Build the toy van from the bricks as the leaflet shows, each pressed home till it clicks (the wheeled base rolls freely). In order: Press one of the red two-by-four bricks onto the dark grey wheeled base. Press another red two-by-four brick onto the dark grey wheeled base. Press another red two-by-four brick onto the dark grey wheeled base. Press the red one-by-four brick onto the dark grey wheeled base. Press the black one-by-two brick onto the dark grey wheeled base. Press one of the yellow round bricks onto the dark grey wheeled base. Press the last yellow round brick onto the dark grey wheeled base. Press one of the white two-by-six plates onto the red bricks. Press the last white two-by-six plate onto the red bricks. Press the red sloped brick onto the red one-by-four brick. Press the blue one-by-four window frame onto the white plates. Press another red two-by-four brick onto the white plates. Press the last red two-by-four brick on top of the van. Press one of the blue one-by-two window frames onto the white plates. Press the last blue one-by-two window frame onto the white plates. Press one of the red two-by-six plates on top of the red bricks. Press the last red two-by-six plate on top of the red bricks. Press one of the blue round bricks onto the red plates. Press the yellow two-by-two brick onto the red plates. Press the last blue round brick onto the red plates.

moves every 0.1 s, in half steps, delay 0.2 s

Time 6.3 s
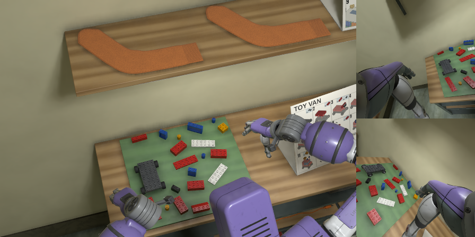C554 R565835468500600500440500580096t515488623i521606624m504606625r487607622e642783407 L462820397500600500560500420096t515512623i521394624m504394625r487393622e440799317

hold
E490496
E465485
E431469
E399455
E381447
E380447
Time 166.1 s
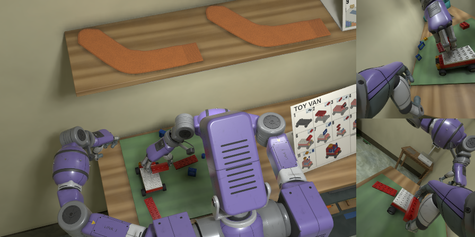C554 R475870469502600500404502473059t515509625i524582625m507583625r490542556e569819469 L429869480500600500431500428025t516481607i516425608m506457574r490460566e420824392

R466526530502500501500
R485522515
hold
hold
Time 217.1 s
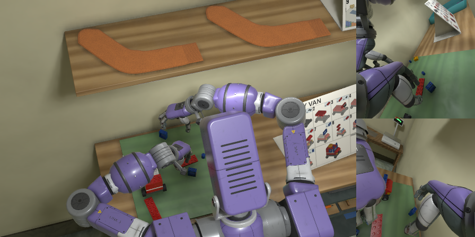C554 R494855499501600500403501524075t515502624i524591625m506592625r490540566e586795469 L502867467501600502456502410019t515469623i524434625m506435624r490460565e426827405

L531548517502470499500t499508502
L522548510502478501500m500498501
L511530505
L504514501
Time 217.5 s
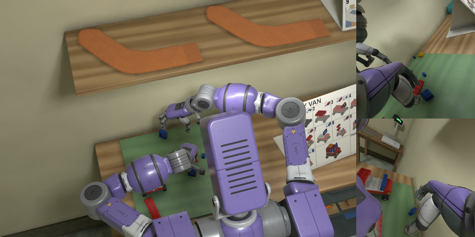C554 R494855499501600500403501524075t515502624i524591625m506592625r490540566e586795469 L509876470501600503476504403027t515474624i524432625m506432625r490460566e434834413

hold
hold
L500518500e499502498
L500536500t500497500i500501500m500503500
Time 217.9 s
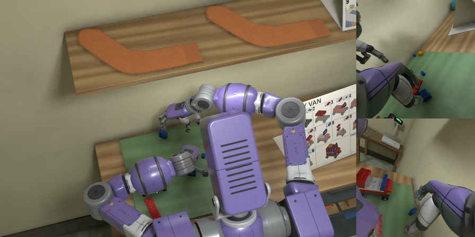C554 R494855499500600500403500523075t515502624i524591625m506592625r490540566e586795469 L509878471500600504477504403028t515475624i524432625m506432625r490460566e434836413

L500534500t500495500i500503500m500505500
L500518500t500495500m500505500
Lt500495500i500504501m500505500
L500502500t500496500i500503501m500505500
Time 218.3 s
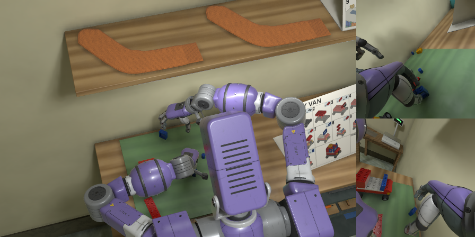C554 R494855499500600500403500524075t515502624i524591625m506592625r490540566e586795469 L509884471500600504477504403019t515470624i524434625m506436625r490460566e435838412

Lt500496500i500505500m500505500
Lt500496500i500507500m500506500
Lt500501500i500506500m500500499
Lt500496499i500502499m500502499
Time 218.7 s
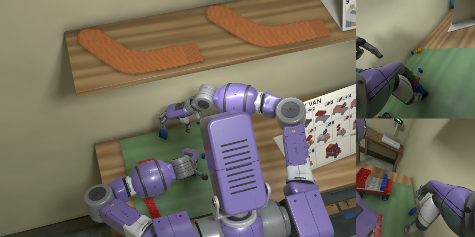C554 R494855499500600500403500524075t515502624i524591625m506592625r490540566e586795469 L509884471500600504477504403013t515468625i524440626m506441626r490460566e435838412

Lt501489497i499502498m500504498r500500498
Lt502484495i499504498m499507497r500500497
L500498500t502484495i499506498m499508497r500500497
L498478499501510498500r500500497
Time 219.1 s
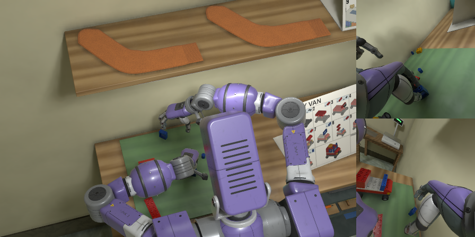C554 R494855499500600500403500524075t515502624i524591625m506592625r490540566e586795469 L509884471500600504477504403011t515466624i524440625m506441626r490460564e435838412

L494454498501520498500i499508498r500500497
L482442497500530500500r500500497
L473440494500536500500r500500497
L463442491500538500500
